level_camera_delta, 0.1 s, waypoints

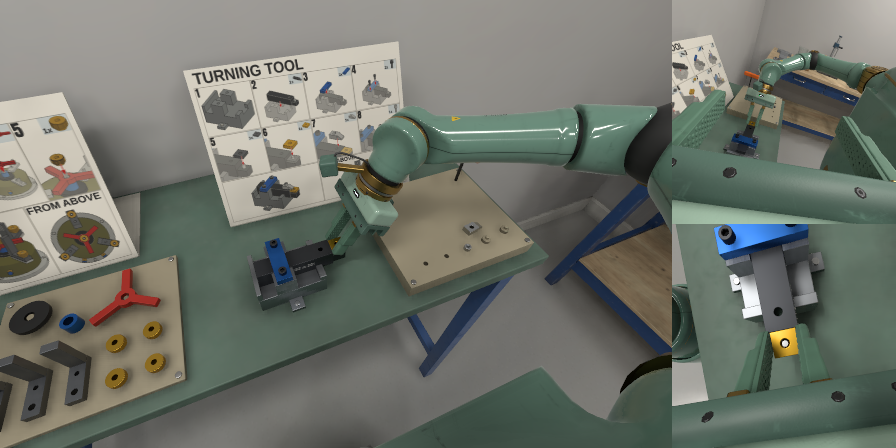R 1 439 332, -46 87 -18, -36 0 93, 24. L -334 130 153, 91 7 41, 41 -12 -90, 110. Base. Head -21 50. Camera 485, 0 76 64, 100 0 0

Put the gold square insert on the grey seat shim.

R500500500500500499510 L500500500500500500500 B500500500 E503501
